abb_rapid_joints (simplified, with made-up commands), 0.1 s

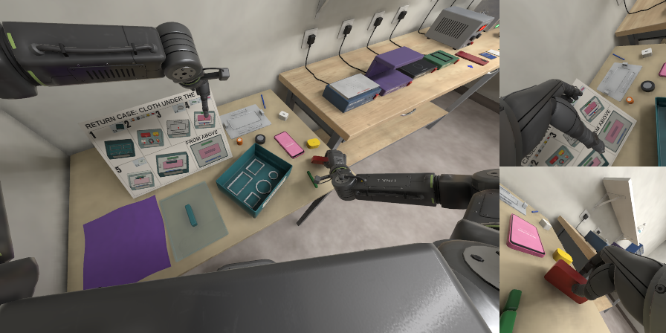R joints 56 67 -108 104 -29 -60 127, 502 -374 863, 49 -14 -86, 82 -24 51, 8, tips 13 25 105, 13 54 105, 5 37 61, -8 34 55, -18 33 49. L joints 111 28 -109 101 70 -68 79, 572 63 1128, 0 0 -100, -100 0 0, 81, tips 13 10 103, 18 -89 104, 3 -90 105, -11 -90 102, -24 -88 86. Torso joints 802. Base. Camera 123 -10 1459, 54 -7 -84, -12 -99 0
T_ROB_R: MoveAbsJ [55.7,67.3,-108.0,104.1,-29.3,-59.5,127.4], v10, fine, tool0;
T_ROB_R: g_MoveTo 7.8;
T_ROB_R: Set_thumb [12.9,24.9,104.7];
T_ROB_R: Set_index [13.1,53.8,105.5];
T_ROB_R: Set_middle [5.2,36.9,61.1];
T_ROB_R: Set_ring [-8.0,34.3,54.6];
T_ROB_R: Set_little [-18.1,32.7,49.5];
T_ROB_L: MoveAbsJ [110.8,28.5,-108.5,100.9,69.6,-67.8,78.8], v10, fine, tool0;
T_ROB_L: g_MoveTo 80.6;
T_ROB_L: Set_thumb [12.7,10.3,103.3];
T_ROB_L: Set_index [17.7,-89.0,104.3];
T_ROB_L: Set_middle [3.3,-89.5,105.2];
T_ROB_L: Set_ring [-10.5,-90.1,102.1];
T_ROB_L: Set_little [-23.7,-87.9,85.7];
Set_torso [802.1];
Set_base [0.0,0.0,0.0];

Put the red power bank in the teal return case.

T_ROB_R: MoveAbsJ [52.6,65.4,-108.3,101.3,-36.4,-63.9,132.5], v150, fine, tool0;
T_ROB_R: g_MoveTo 0.0;
T_ROB_R: Set_thumb [14.1,42.3,98.9];
T_ROB_R: Set_index [16.1,35.8,98.5];
T_ROB_R: Set_middle [5.2,36.9,58.1];
T_ROB_R: Set_ring [-8.0,34.2,52.3];
T_ROB_R: Set_little [-17.0,32.7,48.2];
T_ROB_L: MoveAbsJ [110.8,28.4,-108.6,100.8,69.6,-67.8,78.8], v10, fine, tool0;
